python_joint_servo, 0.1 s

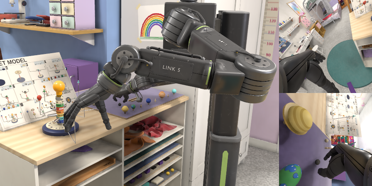R joints -27 35 -14 124 -33 -62 26, 364 -338 36, 18 -64 -75, 98 14 12, 16, tips 13 19 105, 12 60 105, 6 37 62, -8 34 55, -18 33 50. L joints 115 134 -113 134 66 -62 14, 286 471 217, 0 0 -100, -99 -17 0, 81, tips 13 10 103, 18 -89 104, 3 -90 105, -11 -90 102, -24 -88 86. Torso joints 809. Base. Camera 57 1223 525, 13 -95 -27, -99 -14 2
right.servo_j([-0.474, 0.612, -0.244, 2.165, -0.574, -1.080, 0.446])
right.gripper.move(0.016)
right.move_thumb(0.013, 0.019, 0.105)
right.move_index(0.012, 0.060, 0.105)
right.move_middle(0.006, 0.037, 0.062)
right.move_ring(-0.008, 0.034, 0.055)
right.move_little(-0.018, 0.033, 0.050)
left.servo_j([2.001, 2.343, -1.969, 2.343, 1.155, -1.084, 0.238])
left.gripper.move(0.081)
left.move_thumb(0.013, 0.010, 0.103)
left.move_index(0.018, -0.089, 0.104)
left.move_middle(0.003, -0.090, 0.105)
left.move_ring(-0.011, -0.090, 0.102)
left.move_little(-0.024, -0.088, 0.086)
torso.move(0.809)
base.move(0.000, 0.000, 0.000)

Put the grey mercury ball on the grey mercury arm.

right.servo_j([-0.495, 0.562, -0.169, 2.186, -0.515, -1.073, 0.548])
right.move_ring(-0.008, 0.034, 0.054)
